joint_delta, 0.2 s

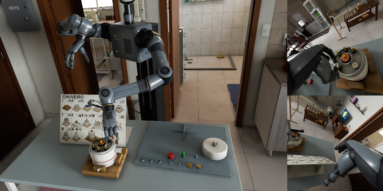R joints 93 48 -59 104 -111 94 -108, 505 24 1291, 0 0 -100, 100 0 0, 96, tips 17 -13 122, 29 106 123, 6 107 125, -18 107 121. L joints 31 53 -41 92 23 -84 95, 631 368 1001, 4 -4 -100, -56 -83 1, 4, tips 17 -30 107, 25 -57 110, 6 -45 65, -13 -42 58. Torso joints 804. Camera 1138 1142 1717, -63 -61 -48, -66 74 -8

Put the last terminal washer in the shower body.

L486503509507497519510496t501497499i500504498m500500500r500500500
